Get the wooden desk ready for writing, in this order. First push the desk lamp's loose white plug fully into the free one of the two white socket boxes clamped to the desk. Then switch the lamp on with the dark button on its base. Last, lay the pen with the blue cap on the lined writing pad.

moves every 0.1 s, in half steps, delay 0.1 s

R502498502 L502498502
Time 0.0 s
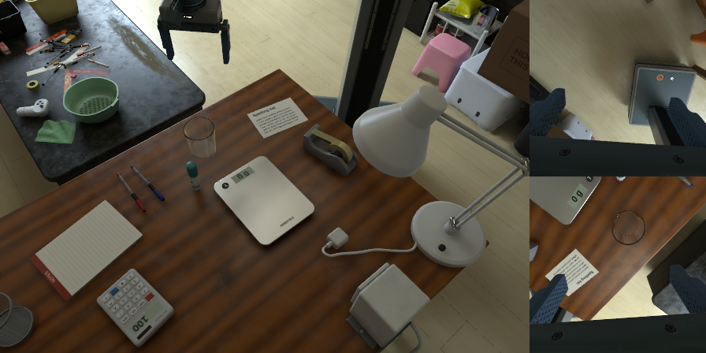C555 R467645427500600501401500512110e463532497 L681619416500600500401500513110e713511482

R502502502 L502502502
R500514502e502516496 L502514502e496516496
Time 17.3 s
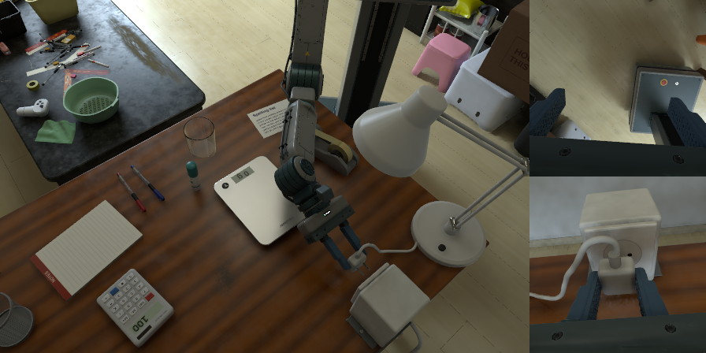C555 R547703331556539427420500439035e529692461 L681644416500600500401500513110e713536483

R503504490
R507498490
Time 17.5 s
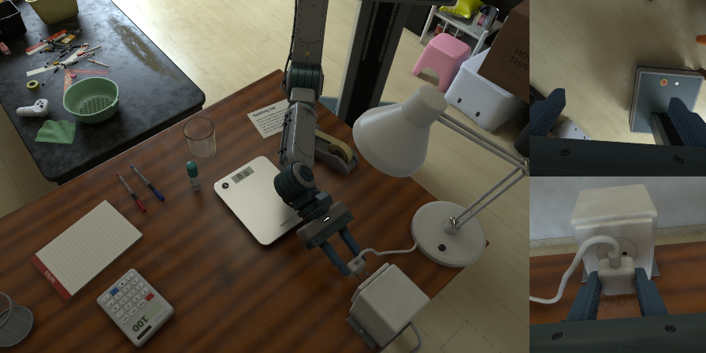C555 R547704330556539427420500439035e530691460 L681644416500600500401500513110e713536483

R509498490
R508496492
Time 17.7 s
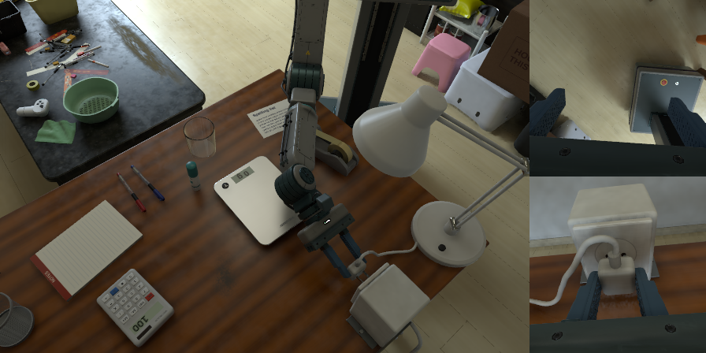C555 R548704329556539427420500439035e530690459 L681644416500600500401500513110e713536483

R504496496
hold
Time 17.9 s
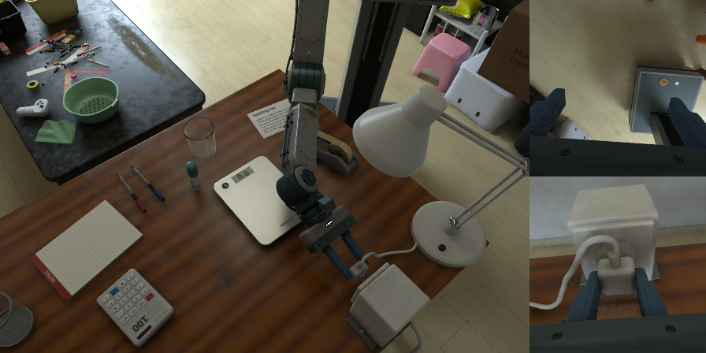C555 R549704328556539427421500439035e530690458 L681644416500600500401500513110e713536483

R500496500
hold
hold
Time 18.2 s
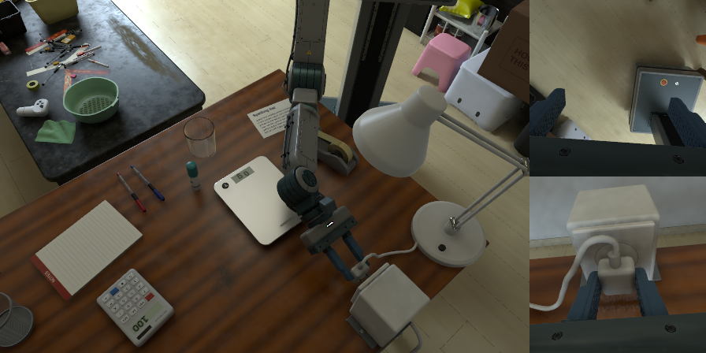C555 R549704328556539427421500439035e530689458 L681644416500600500401500513110e713536483

R502496498
R504496492
R509496488
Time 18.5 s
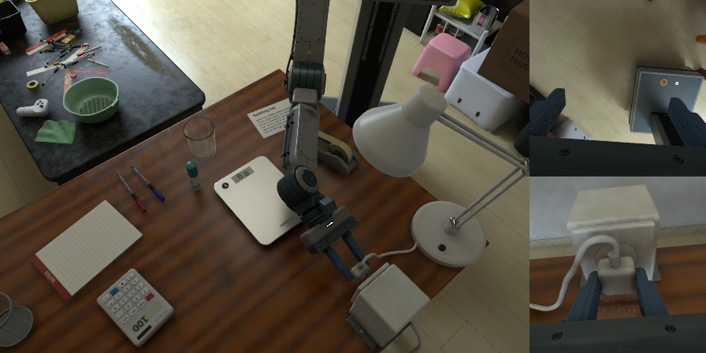C555 R549704328556539427421500439035e531689458 L681644416500600500401500513110e713536482

R509496488
R509496486
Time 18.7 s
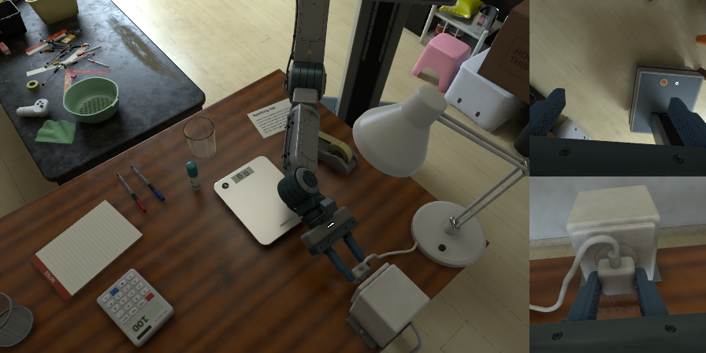C555 R550704327556539427421500439035e531688457 L681644416500600500401500513110e713536482

R509496488
R507496490
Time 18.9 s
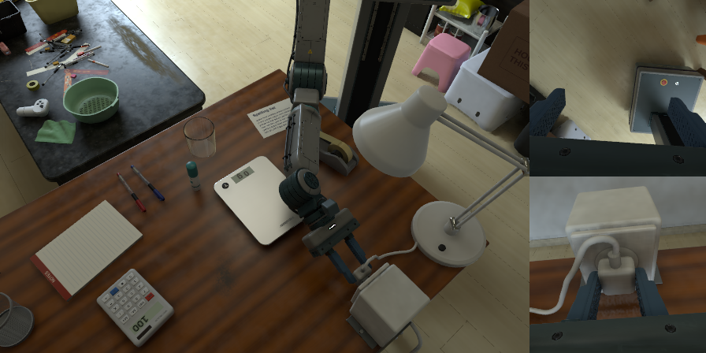C555 R550704327556539427421501439035e531688456 L681644416500600500401500513110e713536482

R509496488
R511496485
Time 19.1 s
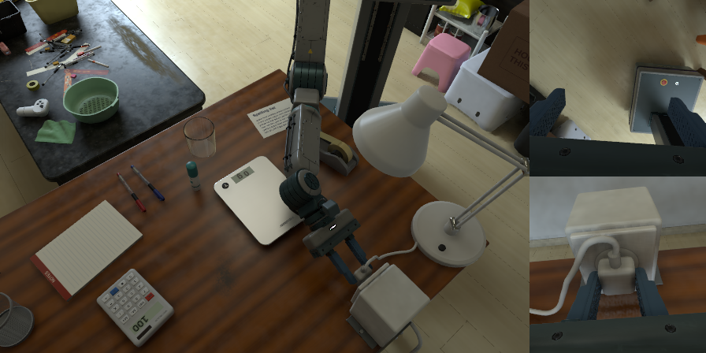C555 R550704327556539427421501439035e531687456 L680644416500600500401500513110e713536482

R511496485
R511496485
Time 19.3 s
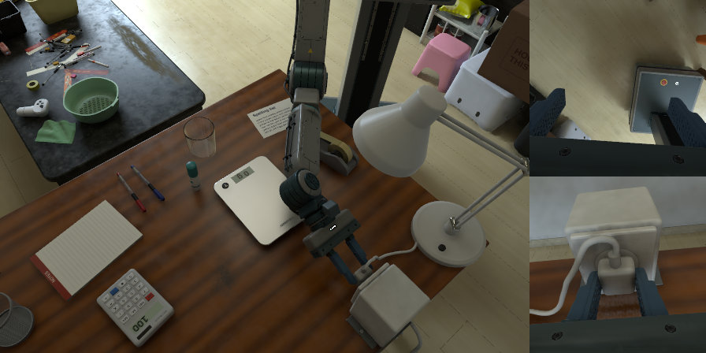C555 R550704326556539427421501439035e531687455 L680644416500600500401500513110e713536482

R513496483
hold
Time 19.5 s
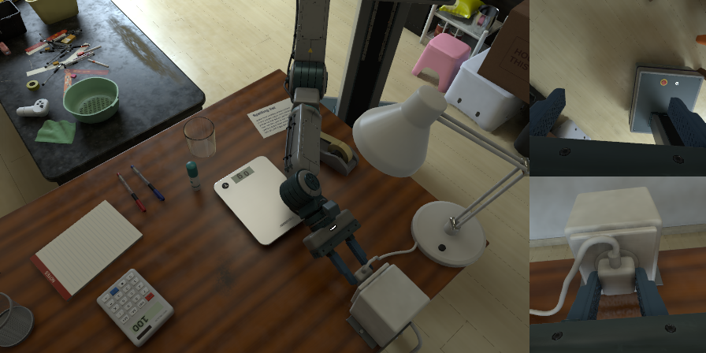C555 R550704326556539427421501439035e531687455 L680644416500600500401500513110e713536482

R513496483
R511496485
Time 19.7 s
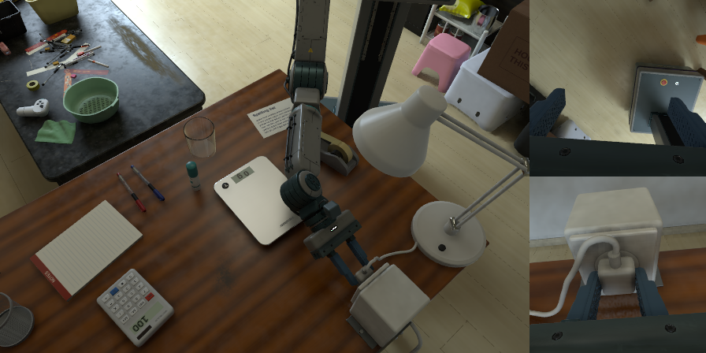C555 R551704326556539427421501439035e532686455 L680644416500600500401500513110e713536482

R511496485
R513496483
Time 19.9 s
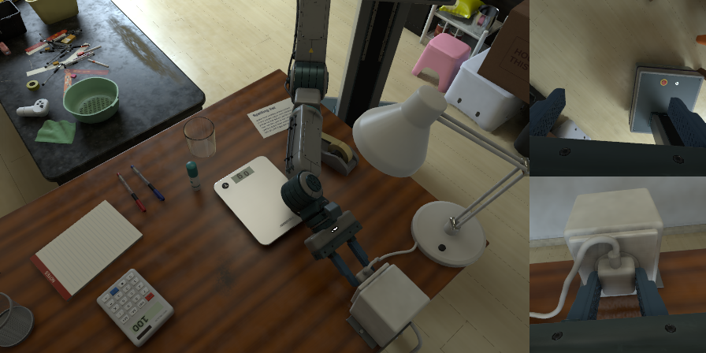C555 R551704326556539427421500439035e532686455 L680644416500600500401500513110e713536482

hold
hold
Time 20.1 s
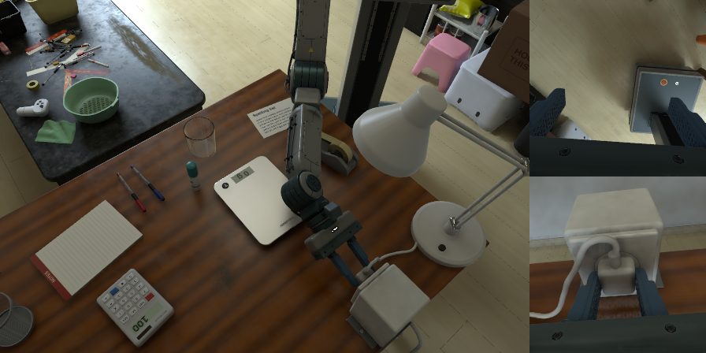C555 R551704326556539427421500439035e532686454 L680644416500600500401500513110e713536482

hold
R507496490
R502496498
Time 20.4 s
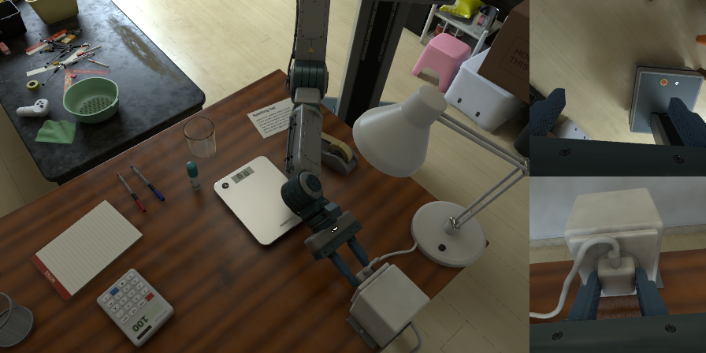C555 R551704326556539427421500439035e532686455 L680644416500600500401500513110e713536482

R498496504
R496496508
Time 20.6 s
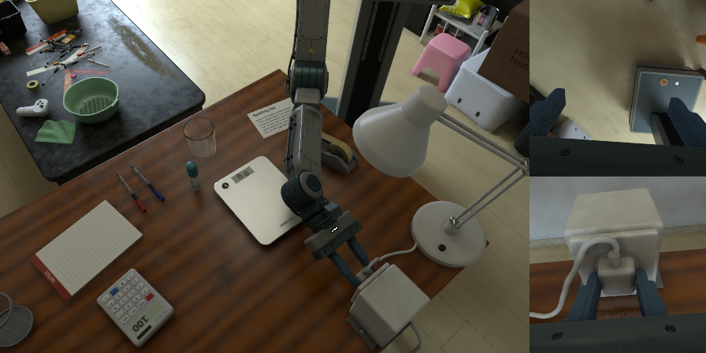C555 R551704326556539427421500439035e532687455 L681644416500600500401500513110e713536482

R496496508
R496496508498500500500
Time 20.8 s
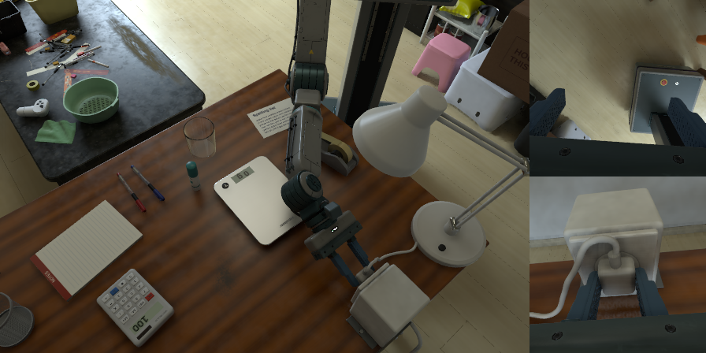C555 R551704326556539427421500439035e532687456 L681644415500600500401500513110e713536482

R494496508
hold
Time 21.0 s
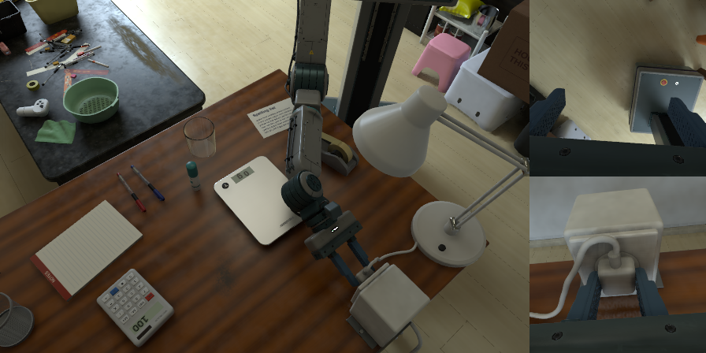C555 R551704326556539427421500439035e532687456 L681644415500600500401500513110e713536483

hold
R496496506498500500521
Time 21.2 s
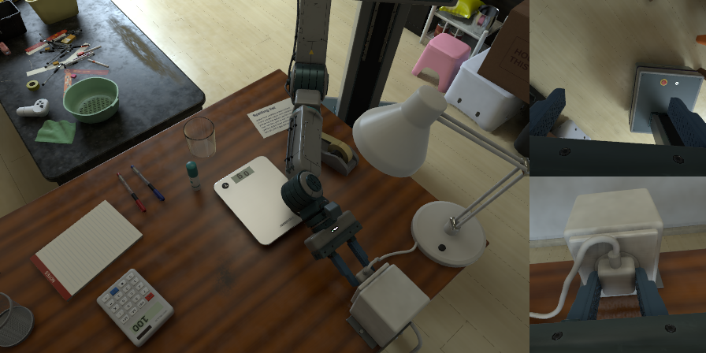C555 R551704326556539427421500439035e531687456 L681644415500600500401500513110e713536483

R498496506
R487492519
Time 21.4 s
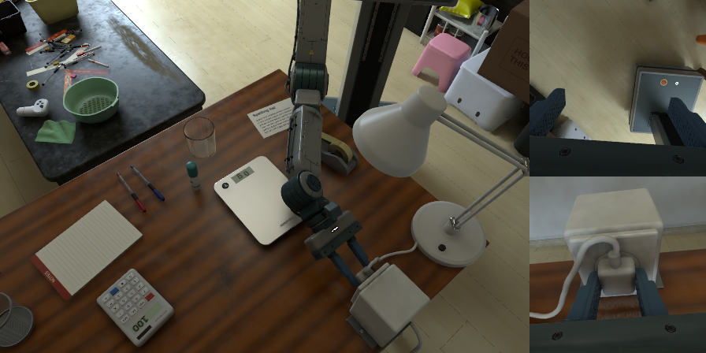C555 R551704326556539427421500439035e532687456 L681644416500600500401500513110e713536483

R474486535
R465482548502494502500
